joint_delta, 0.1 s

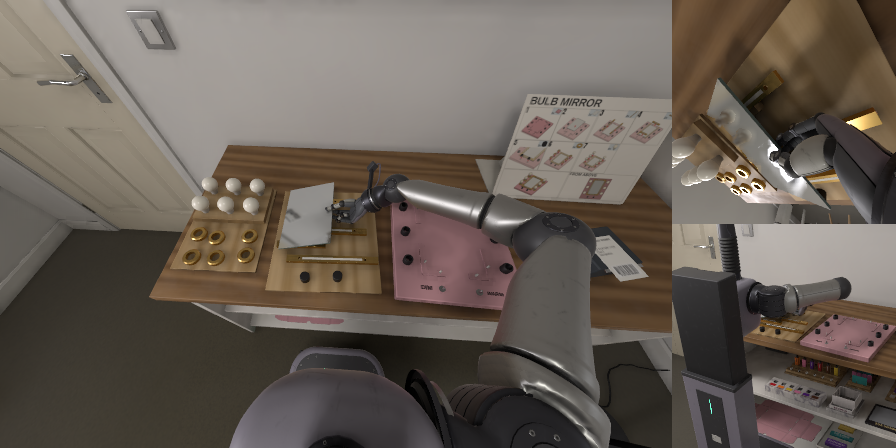R joints 90 38 68 88 -37 -41 106, 512 47 69, -3 100 -7, 0 -7 -100, 0, tips 14 35 102, 19 45 103, 5 46 103, -9 36 47. Torso joints 701. Base. Head 3 56. Camera 123 3 581, 56 3 -83, 6 -100 0

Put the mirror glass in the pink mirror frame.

R420545602499570474409500t507537472i497483491m499483490r500501499 T501 B500500500
